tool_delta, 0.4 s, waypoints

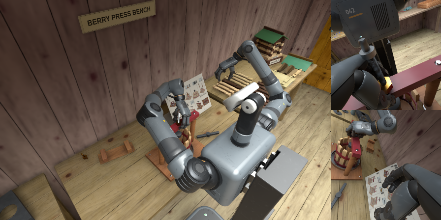R 359 655 1050, 0 100 0, -100 0 -4, 47, tips 17 15 124, 26 79 125, 6 78 124, -13 40 66. L 64 786 777, -26 93 -24, -66 1 75, 32, tips 16 -22 124, 26 -70 125, 6 -70 125, -14 -43 57. Base. Camera 1057, -1 66 75, 100 1 0

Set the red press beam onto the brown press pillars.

R501499499500500500499t500500500i500500500m500500500r500500499 L496499510500501500486t505469490i499516496m500515494r500500500 B500500500
